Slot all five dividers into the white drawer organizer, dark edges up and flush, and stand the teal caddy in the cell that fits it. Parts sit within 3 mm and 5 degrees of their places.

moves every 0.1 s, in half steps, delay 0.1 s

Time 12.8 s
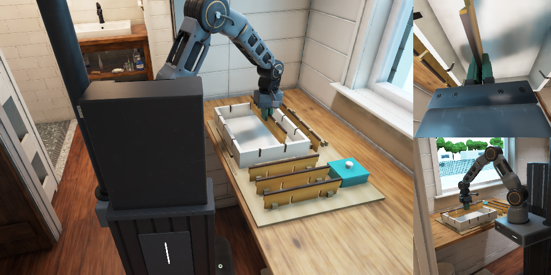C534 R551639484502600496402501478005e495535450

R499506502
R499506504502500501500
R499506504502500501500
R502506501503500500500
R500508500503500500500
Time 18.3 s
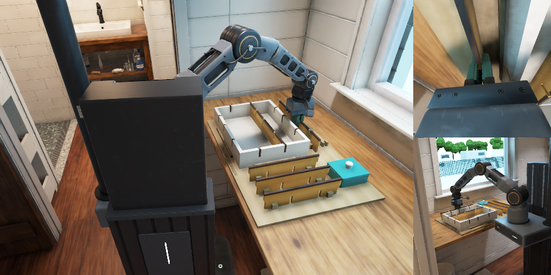C534 R584651492500600500402500478006e519559459

R500434500
R497414500
R481408494500512500500
R462420492500528500500
R449448488500548500500
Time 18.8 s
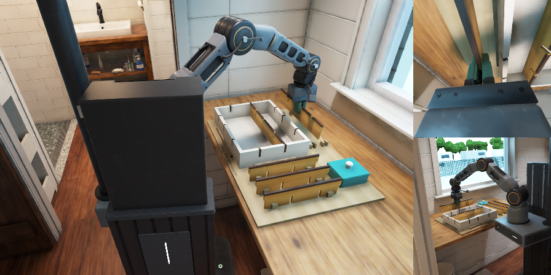C534 R583634491501600500402501482005e514551456

R444478486502566501500
R445496487500578503500
R449498488499582502500
R454498489499582502500
R457500489500584500500
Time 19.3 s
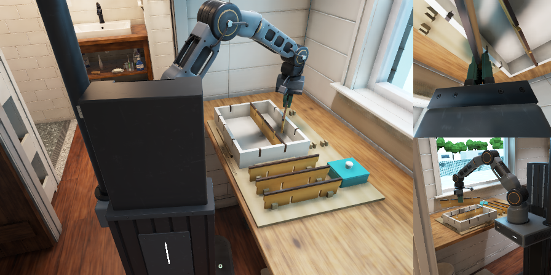C534 R569627488501600500409501540005e503540452

R458500491500584500500
R460500492500584500500
R462498492502586501500
R462500489502586501500
R461500490500584500500
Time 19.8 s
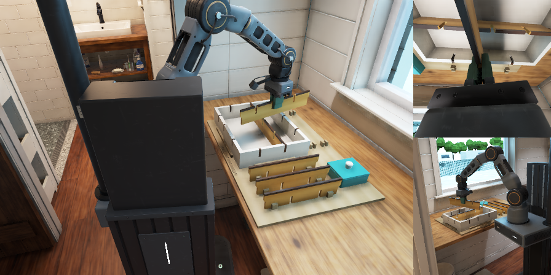C534 R558627485501600500463500593005e495535449

R460500492499584502500
R460498492500584503500
R461498490502584501500
R459498489500584500500
R457500489500584500500
